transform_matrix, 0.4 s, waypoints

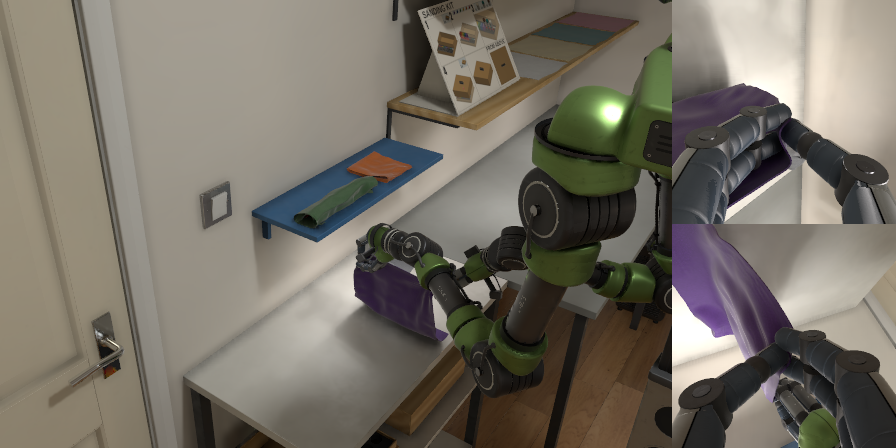R 437 -59 191, 64 39 -66, -23 92 31, 0, tips 0 -5 146, 12 3 148, -12 4 148. L 645 -38 196, 62 -18 -76, 76 -10 65, 0, tips 0 5 146, 12 -4 147, -12 -6 148. Camera -189 1071 1093, 55 -67 -50, -76 -64 1
right matrix: -0.730 -0.228 0.644 0.437 0.052 0.921 0.385 -0.059 -0.681 0.315 -0.661 0.191; gripper: 0.000; thumb: 0.000 -0.005 0.146; index: 0.012 0.003 0.148; middle: -0.012 0.004 0.148
left matrix: 0.191 0.758 0.623 0.645 0.978 -0.095 -0.184 -0.038 -0.080 0.645 -0.760 0.196; gripper: 0.000; thumb: 0.000 0.005 0.146; index: 0.012 -0.004 0.147; middle: -0.012 -0.006 0.148

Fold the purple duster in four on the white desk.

right matrix: -0.725 -0.246 0.643 0.426 0.070 0.902 0.425 -0.003 -0.685 0.354 -0.637 0.147; thumb: 0.000 0.008 0.140; index: 0.012 -0.009 0.143; middle: -0.012 -0.006 0.143
left matrix: 0.139 0.824 0.549 0.634 0.977 -0.022 -0.214 0.019 -0.164 0.566 -0.808 0.150; thumb: 0.000 -0.009 0.140; index: 0.012 0.007 0.143; middle: -0.012 0.005 0.143
